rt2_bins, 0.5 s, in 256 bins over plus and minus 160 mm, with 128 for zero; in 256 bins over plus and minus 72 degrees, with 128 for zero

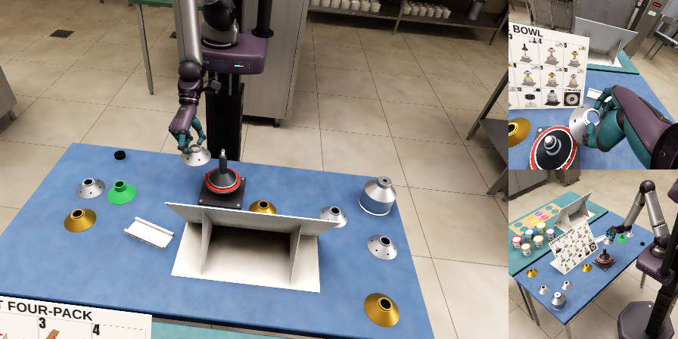R 512 3 205, 16 34 -93, 90 -43 0, 18, tips 17 24 107, 18 69 108, 7 45 63, -10 43 56, -22 42 51. Base. Camera 1306 211 893, -73 -2 -68, -9 99 7

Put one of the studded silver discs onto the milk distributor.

0 110 182 141 127 128 135 248 127 125 129 127 131 129 128 128 128 128 128 129 128 128 128 128 128 128
